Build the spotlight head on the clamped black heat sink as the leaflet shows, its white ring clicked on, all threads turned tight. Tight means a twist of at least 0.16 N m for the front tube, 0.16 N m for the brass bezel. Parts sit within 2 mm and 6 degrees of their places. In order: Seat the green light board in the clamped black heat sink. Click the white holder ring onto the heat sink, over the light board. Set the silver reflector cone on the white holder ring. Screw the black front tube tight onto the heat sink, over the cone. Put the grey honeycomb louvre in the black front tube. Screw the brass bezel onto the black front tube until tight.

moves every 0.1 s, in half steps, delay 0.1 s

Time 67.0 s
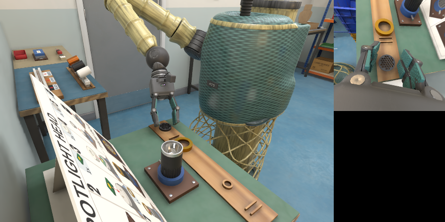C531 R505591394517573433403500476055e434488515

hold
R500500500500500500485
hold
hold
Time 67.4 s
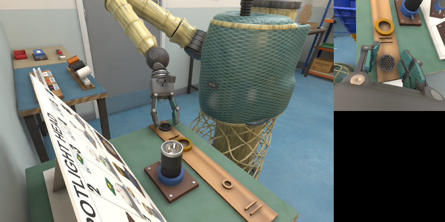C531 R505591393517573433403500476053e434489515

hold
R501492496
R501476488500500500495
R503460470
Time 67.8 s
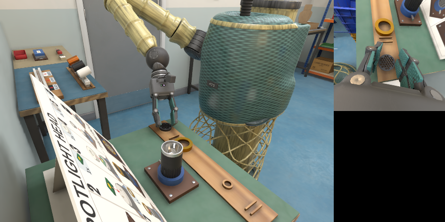C531 R505590393517573433403500476043e435488515

R504448448e545438467
R505444427e555430451
R506444415e563432441
R506450411500500502500e564440437
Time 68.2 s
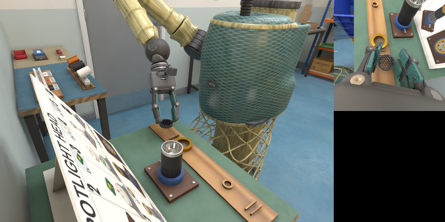C531 R505580383517573433403501476043e444475508

R505452409e556454435
R505456411e536478441
R504460415e512504447
R502468429e500518457
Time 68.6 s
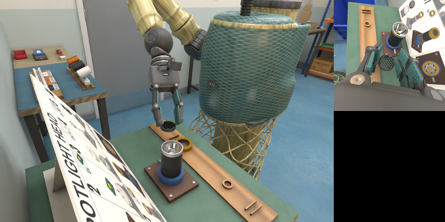C531 R506570363516573434403500476043e456465495

R501478451e496514472
R501486471e498508483
R501492488e502502492
R499498496e500500498
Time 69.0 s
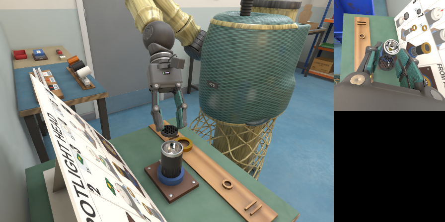C531 R507564351516573433403500476043e456468488

R500500498e500500498
hold
hold
hold
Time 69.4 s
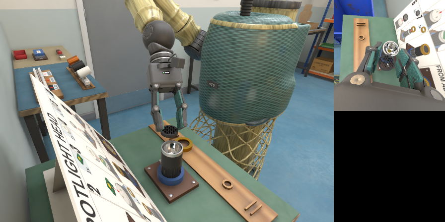C531 R507564351516573433403500476043e456468487

R503500488496500499500
R504498474493500496500e517492481
R506500458488500497500e528486470
R507500452484500496500e525490465
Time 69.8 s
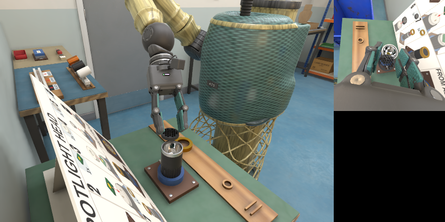C531 R507564347517570430403500476043e457467485

R507500461484500496500e503510472
R504500472488500497500
R499502485
R497506495
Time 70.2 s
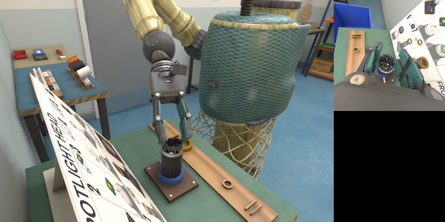C531 R508565339518563424403500476043e458469479

R501504502
R503504505
R501506504508500502500e535470492
R502504500514500503500e576436481
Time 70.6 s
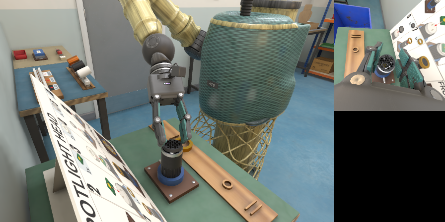C531 R508566340519563425403500476043e455472479

R501502494515500506500
R499506494517500506500e515496481
R499510498514500501500
R500506498
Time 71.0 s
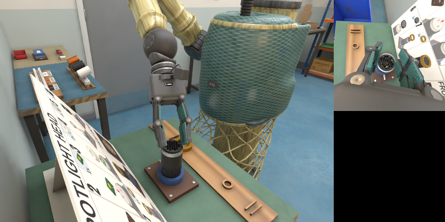C531 R508567338516572432403500476043e465465475

hold
hold
hold
R500504500500500500510
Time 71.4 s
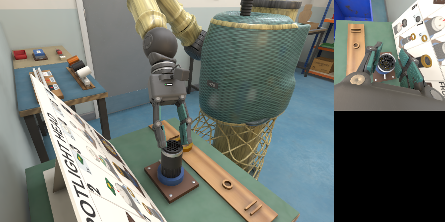C531 R509567338517573433403500476043e463466475

hold
hold
hold
hold
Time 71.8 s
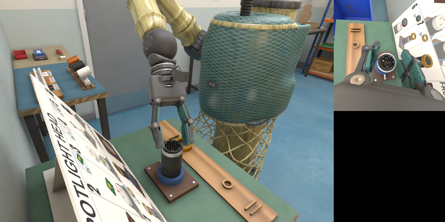C531 R509567338517573433403500476053e464466475

R503494507504498501500
R505488515507496504500
R507492530513490505500
R512498546521484507517
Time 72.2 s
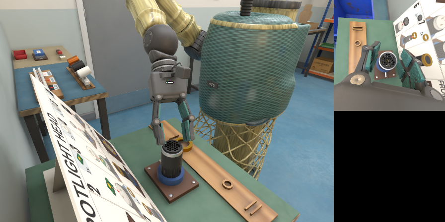C531 R509566341517575437403499474053e461468476

R514510555527478508500
R515516559530476511500
R517522557530478513500
R516526555530478513500
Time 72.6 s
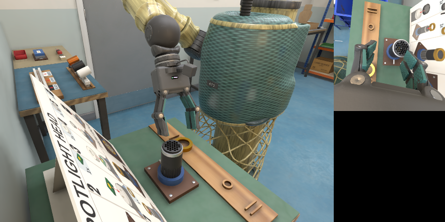C531 R512568353520587455409499459070e452476479

R514532553529478515500
R512536552527476517500
R513540548527476517500
R510544544526478519500
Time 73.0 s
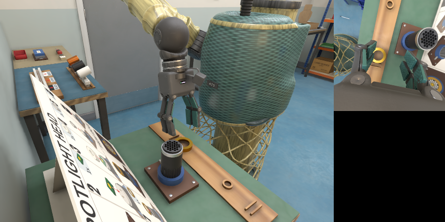C531 R515575365515596477417499444070e452478476

R508550535524480520500
R507550524522480520500
R505542515519484515500
R501530506514488511500
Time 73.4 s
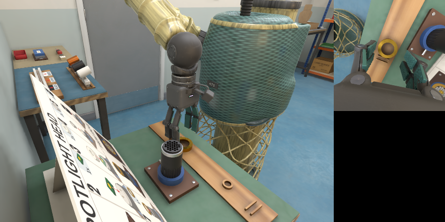C531 R517584371505600494426499433070e457478467

R499516504
R501506502501498502500
hold
hold
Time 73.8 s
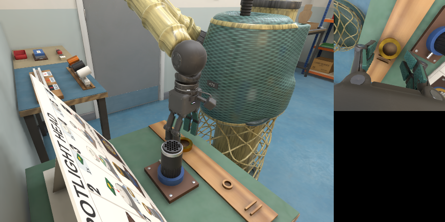C531 R517588372500600500430500429070e459479463

R507514496
R512526494
R508532494
R502526499
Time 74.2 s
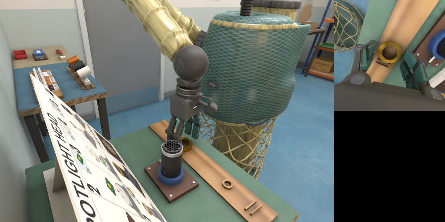C531 R518592371500600500430500429070e460480460

R500516500
R500504500500500500480
hold
hold
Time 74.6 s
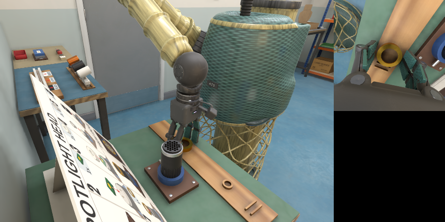C531 R518595371500600500430500429060e460481459

hold
R500498500500498500500
R500484500500490500500
R500466498500480500490
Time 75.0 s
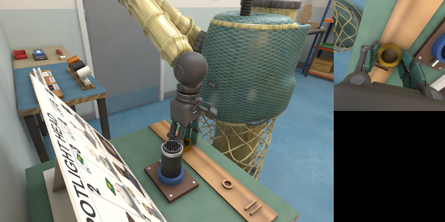C531 R518595371500600500430500428056e460481459

R498444491500456500500e490498516
R498428483500430500500
R495420470502412500500
R489426458502406500500
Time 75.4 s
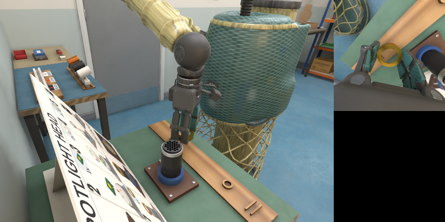C531 R518581368500600500465500406056e457482462

R485438443502404500500
R484448435500404502500
R484462426500406502500
R483474424500408502500
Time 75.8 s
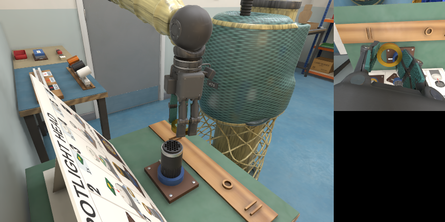C531 R515568356500600500536500407056e453490458

R482486420500410500500
R482494420500410500500
R479500421500410502500
R481504424500414502500
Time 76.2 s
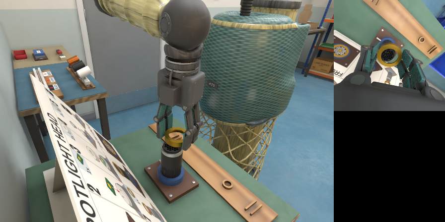C531 R510565339501600500587499451056e455502446

R486508435500428502500
R490508455500450502500
R495506476498472501500
R498502489498486500500
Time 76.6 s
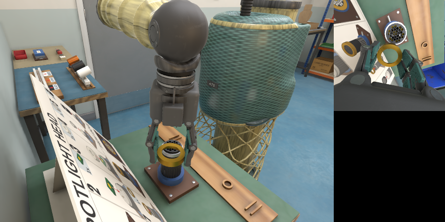C531 R507566327500600501600500496056e459510437

R499500496500494500500
R500500498500498500500
hold
hold
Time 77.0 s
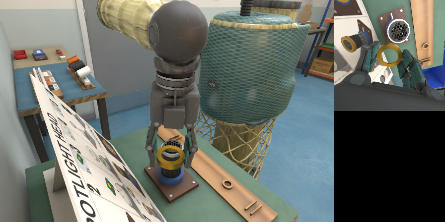C531 R507567326500600500600500500056e459511436

hold
R501500515
R503500531
R504500546
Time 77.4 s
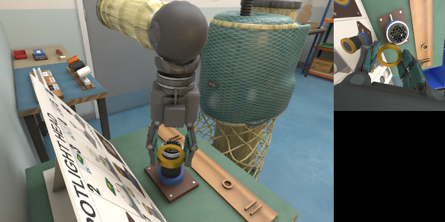C531 R507567328500600500600500500056e459511436

R506502553
R506504546
R502506533
R502508517
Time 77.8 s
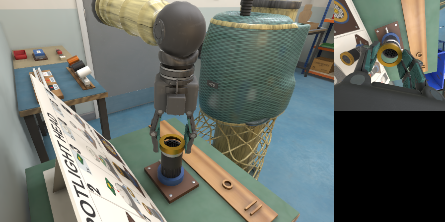C531 R508567338500600499600500500056e453510444

R501512504
R500514500
R500514500
hold
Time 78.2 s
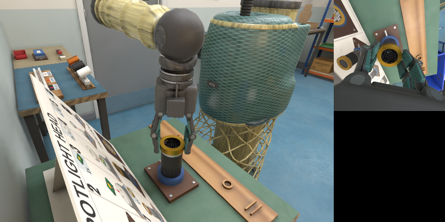C531 R508570340500600500600500500056e451510445

hold
R500504500500544500500
R500504500500588500500e513466505
R500504500500604502500
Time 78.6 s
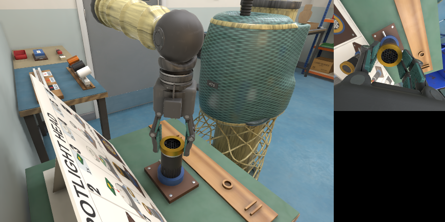C531 R508570340501600500598499478056e452510445

R500504500500608500500
R500504500498606500500
R500504500500606502500
R502504499500606500500
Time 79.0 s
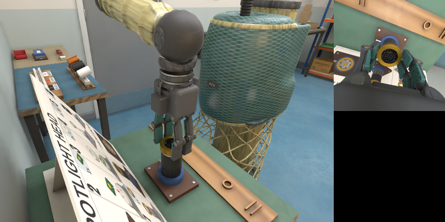C531 R508570340500600500553500415056e455501446

R502504499498606500500e525454506
R502504499498606501500
R500504498498604501500
R500504498498606501500
